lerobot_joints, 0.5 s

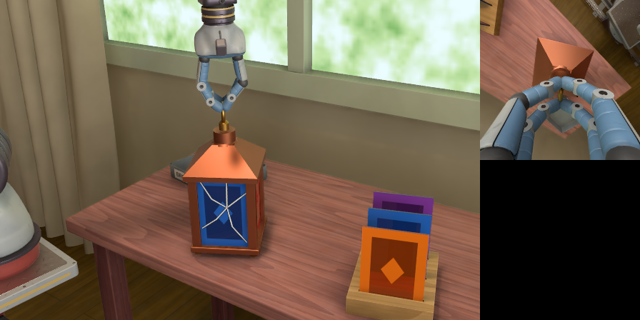R joints 29 8 106 0 66 -170, 705 -221 303, 0 1 -100, -77 64 0, 0, tips 19 -3 145, 18 8 146, -18 6 145, -18 -6 146. Torso joints 332. Base. Camera -28 -1025 658, 63 66 -40, 71 -70 -4
{"j1.pos": 29.3, "j2.pos": 7.6, "j3.pos": 106.1, "j4.pos": 0.4, "j5.pos": 66.4, "j6.pos": -169.8, "grip.pos": 0, "thumb_x.pos": 18.8, "thumb_y.pos": -2.6, "thumb_z.pos": 145.2, "index_x.pos": 18.4, "index_y.pos": 7.7, "index_z.pos": 145.9, "middle_x.pos": -18.4, "middle_y.pos": 6.1, "middle_z.pos": 145.1, "ring_x.pos": -18.4, "ring_y.pos": -5.8, "ring_z.pos": 145.7, "t1.pos": 332.4, "forward.pos": 0.0, "left.pos": 0.0, "turn_left.pos": 0.0}

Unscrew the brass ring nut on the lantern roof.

{"j1.pos": 29.2, "j2.pos": 7.3, "j3.pos": 105.5, "j4.pos": 0.1, "j5.pos": 67.4, "j6.pos": -158.1, "grip.pos": 0, "thumb_x.pos": 18.8, "thumb_y.pos": -3.1, "thumb_z.pos": 144.7, "index_x.pos": 18.4, "index_y.pos": 3.6, "index_z.pos": 143.8, "middle_x.pos": -18.4, "middle_y.pos": 3.6, "middle_z.pos": 143.6, "ring_x.pos": -18.4, "ring_y.pos": -3.4, "ring_z.pos": 143.7, "t1.pos": 332.3, "forward.pos": 0.0, "left.pos": 0.0, "turn_left.pos": 0.0}
